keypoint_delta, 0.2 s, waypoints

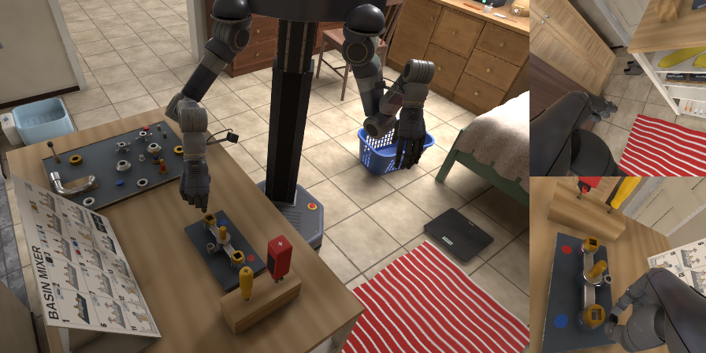R -138 748 650, 0 100 0, 9 0 -100, 2, tips 15 36 125, 16 60 126, 7 45 63, -10 43 56, -22 42 51. L 430 677 824, 0 100 0, 13 0 99, 96, tips 15 12 123, 21 -106 124, 4 -106 125, -13 -107 122, -28 -104 102. Base. Camera 1693, 3 70 72, 100 -4 0

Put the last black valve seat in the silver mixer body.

R513515492501500494500500503t501512496i502488496m500499501r500500500l500500500 L500500500500500500500500500
